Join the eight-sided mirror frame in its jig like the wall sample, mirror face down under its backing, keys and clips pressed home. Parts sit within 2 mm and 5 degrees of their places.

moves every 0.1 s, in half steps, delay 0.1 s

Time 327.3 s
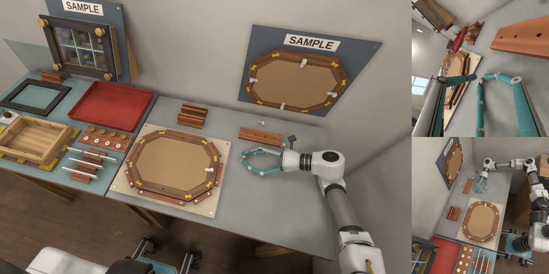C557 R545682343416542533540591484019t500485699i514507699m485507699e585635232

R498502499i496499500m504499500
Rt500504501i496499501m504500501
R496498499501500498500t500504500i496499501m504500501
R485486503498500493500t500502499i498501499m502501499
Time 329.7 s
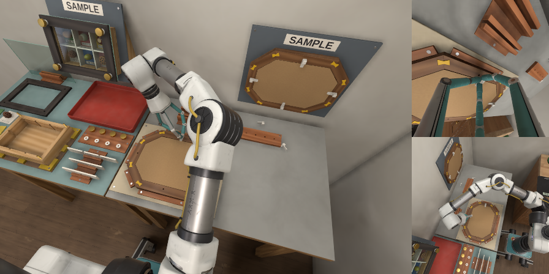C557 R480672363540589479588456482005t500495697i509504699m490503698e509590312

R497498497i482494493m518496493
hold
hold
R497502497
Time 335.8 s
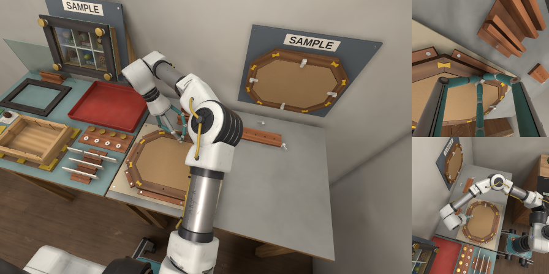C557 R479675363540589479588456483016t500489698i515507699m485507699e509592313

R497496497t500494501i500501500
R496486499t500494502i500501500
R496474499t500494502
R497460497t500495502
R498452499t500499500m500501500
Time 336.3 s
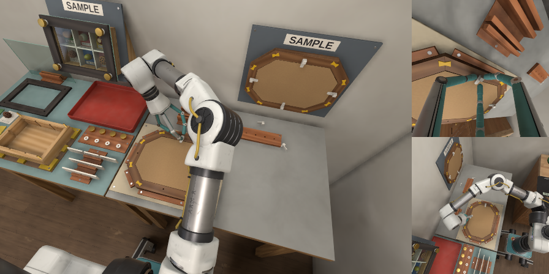C557 R479673363540589479588456483021t500483699i515508699m485508699e509591313

R498462499m500501501
R498478499
hold
hold
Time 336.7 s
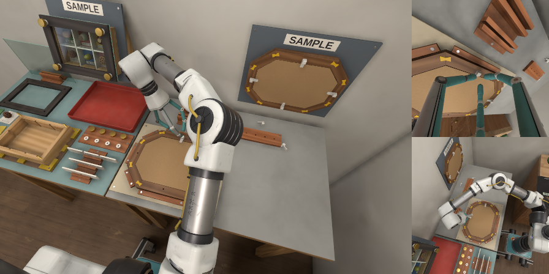C557 R479668363540589479588456483022t500483699i515508699m485509700e509589312

Ri500501500
hold
R500496497t500497500i503502500m497502500
R510488498499500502500t500494500i506503500m494503500
R525478495500498503500
R555478491502496507500e554486477
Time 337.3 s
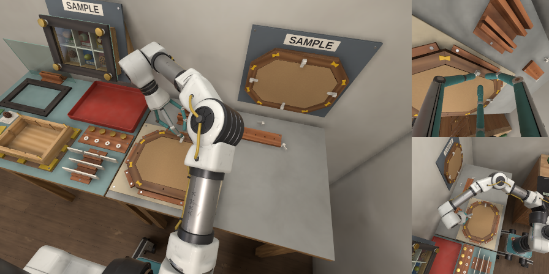C557 R480667363540589479588456483030t500478699i518511699m481511700e509588312

R586482489502494510500e582486465
R621488485503492515500e615488448
R643494483503490518500
R657496482504488520500
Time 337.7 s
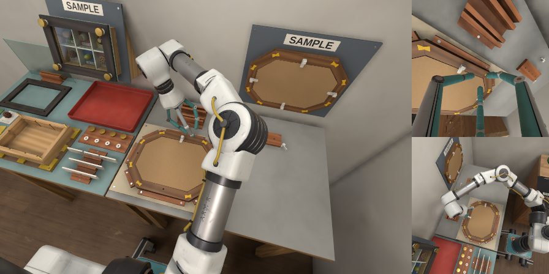C557 R494664362535592481591462485034t500477699i520512699m479512700e520586306

R662496480504488520500
R664496480506486518500
R664496480506486518500e620528415
R664496480506486518500e608530413
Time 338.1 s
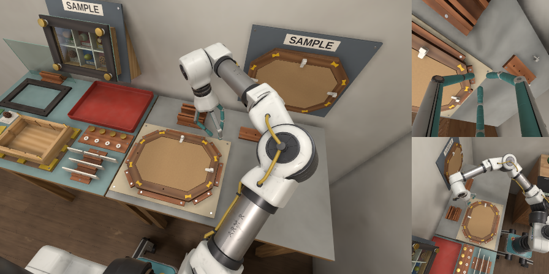C557 R520664359526596486596473491034t500477699i520512699m479512700e543587294

R664496480506488518500e595532416
R664498480506488518500e587540419
R666498478507488516500e579542420
R667498480508486518500e568544429
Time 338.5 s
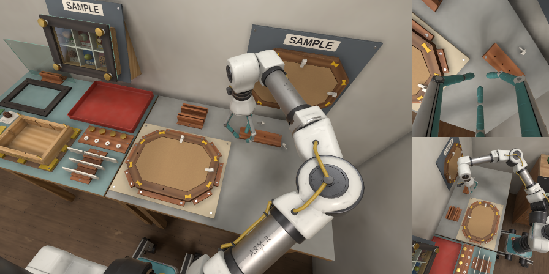C557 R545664357516598491599483497034t500477699i520512699m479512700e559591279

R666498481509486518500e557544436
R663496481509486518500e547544448
R656500481508488515500e538544462
R636510482507488514500e528540474
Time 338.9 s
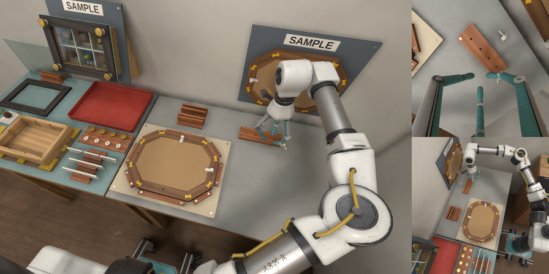C557 R572665354506600496600494504034t500477699i520512699m479512700e570598268

R612524483507490511500
R577530490
R546530492503496503500
hold
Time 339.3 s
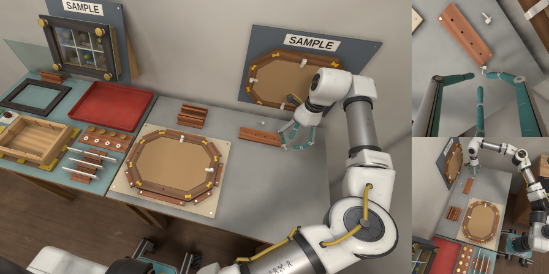C557 R589668352500600500600500509034t500477699i520512699m479512700e574604264

R507508498
hold
hold
hold
hold
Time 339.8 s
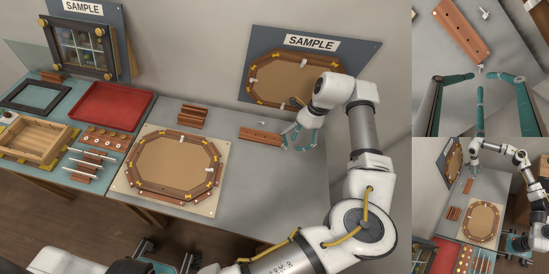C557 R591671352500600500600500509034t500477699i520512699m479512700e574605263

hold
hold
hold
R495496496
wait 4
R484502515500482500500t500496500i504502500m497502500
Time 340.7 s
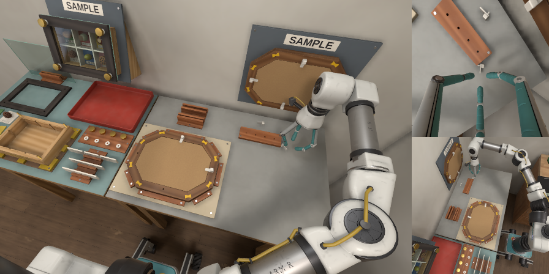C557 R591670352500600500600500510034t500477699i520512699m479512700e575605263

R474506528500466500500
R473518529500466500500i503502500
R482528518500478500500
R490542505
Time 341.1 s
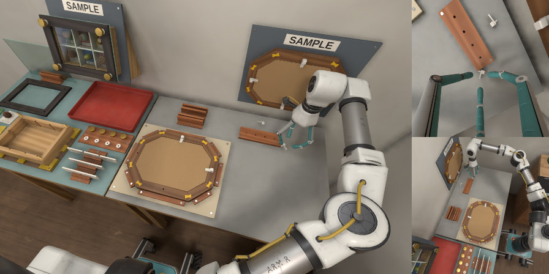C557 R588672356500600500597500524042t500473699i524514700m476513700e573606266

R496554499
R497552497
R497542497
R498524499
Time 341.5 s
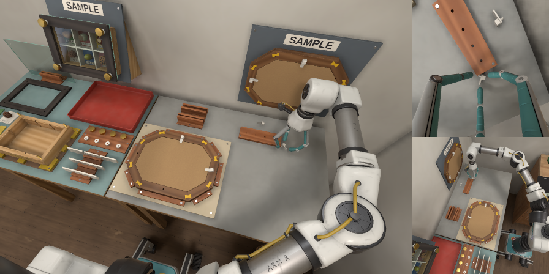C557 R587681356500600500597500526042t500473699i524514700m476513700e574609267

hold
hold
hold
Rt500505500i496498500m505498500
hold
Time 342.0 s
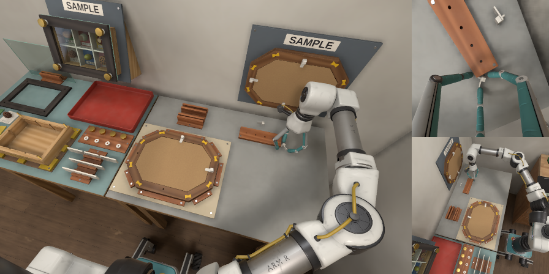C557 R587683356500600500597500526042t500473699i524514699m476513700e575610267

Rt500505500i496498500
Rt500505500i496498500m505497500
Rt500505500i496498500
Rt500505500i496497500m504497500
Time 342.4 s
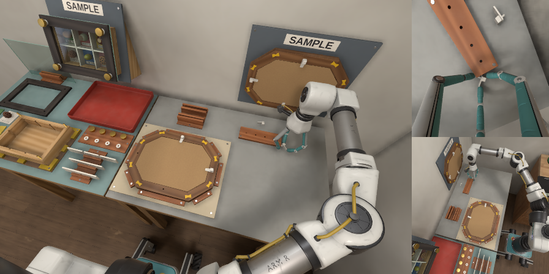C557 R587683356500600500597500526033t500479699i520512699m480512700e575610267

Rt500505500i496497500m504497500
Rt500505500i496497500m504497500
Rt500506500i496498500m504498500
Rt500506500i496498500m504498500
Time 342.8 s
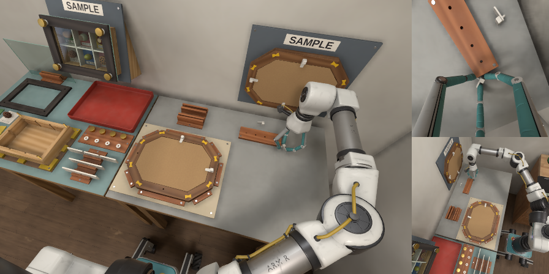C557 R587683356500600500597500526022t500483700i515508699m485508699e575610267

Rt500507499i496498500m504498500
Rt500508499i496498500m504498500
Ri499500500m501500500
Rt500503499i499499500m501499500
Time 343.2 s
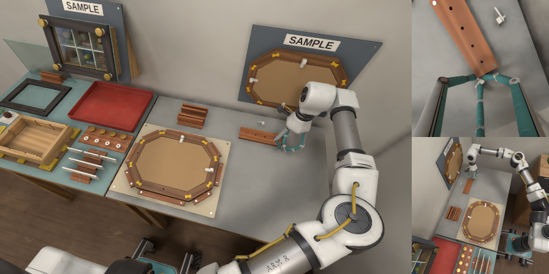C557 R587683356499600500597501526015t500485701i511506700m488507700e575610267

Rt500507497i493496497m507496497
Rt500511496i488493495m512493495
hold
Ri490495496
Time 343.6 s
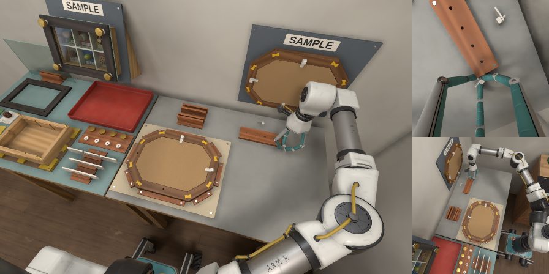C557 R587683356499600500597501526013t500485700i510506699m489506699e575610267

hold
hold
R500490500
R497476497501502498500
R487454494501512498500e496478499
